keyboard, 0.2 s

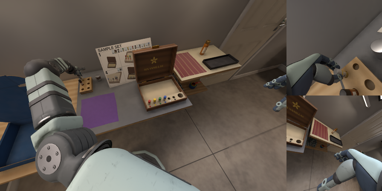R 419 267 184, 0 100 -1, 41 1 91, 81, tips 13 -10 103, 18 89 104, 3 90 105, -11 90 102. L -507 574 586, 0 100 -1, 44 -1 -90, 13, tips 13 -25 105, 21 -50 106, 6 -52 106, -9 -34 55. Base. Head 24 55. Camera 650, 0 82 57, 100 0 0

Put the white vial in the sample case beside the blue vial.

L> a1 r1 x13 thumb 0 4 -1 index 0 -3 -1 middle 0 4 0
